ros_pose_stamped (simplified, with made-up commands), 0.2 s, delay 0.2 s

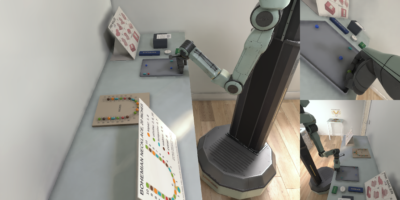R 150 -450 7, 0 0 -100, -59 -81 0, 1, tips 22 40 129, 25 68 130, 8 53 86, -13 49 77. Base. Camera 1071 451 859, -44 -62 -65, -77 63 -8
pose: {position: {x: 0.1504, y: -0.4497, z: 0.0071}, orientation: {x: -0.950, y: 0.311, z: 0.002, w: 0.000}}
gripper: {position: 0.0013}
thumb: {thumb_x: 0.0223, thumb_y: 0.0398, thumb_z: 0.1286}
index: {index_x: 0.0251, index_y: 0.0678, index_z: 0.1305}
middle: {middle_x: 0.0083, middle_y: 0.0526, middle_z: 0.0864}
ring: {ring_x: -0.0134, ring_y: 0.0489, ring_z: 0.0766}
base: {forward: 0.0000, left: 0.0000, turn_left: 0.000}

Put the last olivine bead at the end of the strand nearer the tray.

pose: {position: {x: 0.1630, y: -0.4518, z: 0.0291}, orientation: {x: -0.953, y: 0.304, z: 0.002, w: 0.000}}
gripper: {position: 0.0000}
thumb: {thumb_x: 0.0229, thumb_y: 0.0437, thumb_z: 0.1278}
index: {index_x: 0.0253, index_y: 0.0648, index_z: 0.1295}
middle: {middle_x: 0.0083, middle_y: 0.0525, middle_z: 0.0814}
ring: {ring_x: -0.0134, ring_y: 0.0488, ring_z: 0.0728}
base: {forward: 0.0003, left: 0.0001, turn_left: 0.000}
